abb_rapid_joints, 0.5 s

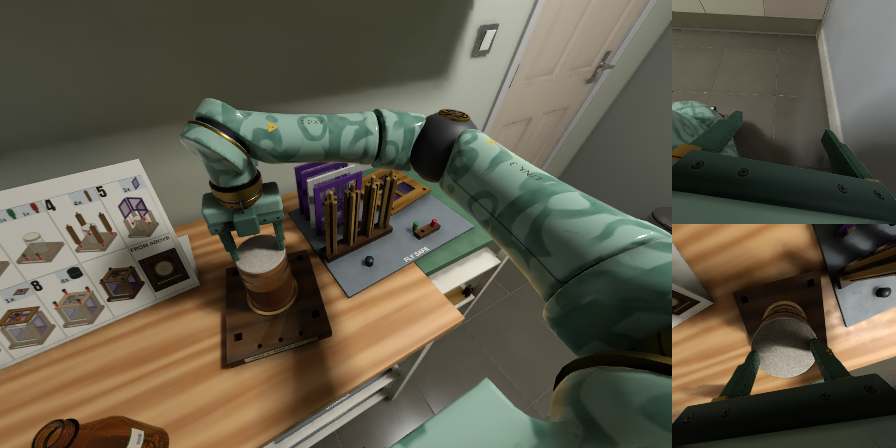R joints 96 19 -84 93 -131 117 44, 481 -46 998, 1 0 -100, -16 -99 0, 70. L joints -5 25 -55 39 70 -63 16, -98 336 468, -71 -1 -71, 12 98 -13, 110. Torso joints 313. Base. Head -27 44. Camera 148 -37 1352, 64 -32 -70, -45 -89 0
T_ROB_R: MoveAbsJ [95.5,18.7,-84.1,93.3,-131.5,116.8,44.2], vmax, fine, tool0;
T_ROB_R: g_MoveTo 70.0;
T_ROB_L: MoveAbsJ [-4.8,25.0,-54.7,38.9,70.0,-63.4,16.5], vmax, fine, tool0;
T_ROB_L: g_MoveTo 110.0;
Set_torso [312.8];
Set_base [0.0,0.0,0.0];
Set_head [-26.6,44.3];

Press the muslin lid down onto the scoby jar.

T_ROB_R: MoveAbsJ [93.8,18.7,-84.9,93.0,-132.2,115.3,44.6], vmax, fine, tool0;
T_ROB_L: MoveAbsJ [-4.8,25.3,-54.7,39.6,70.1,-63.8,16.9], vmax, fine, tool0;
Set_torso [311.7];
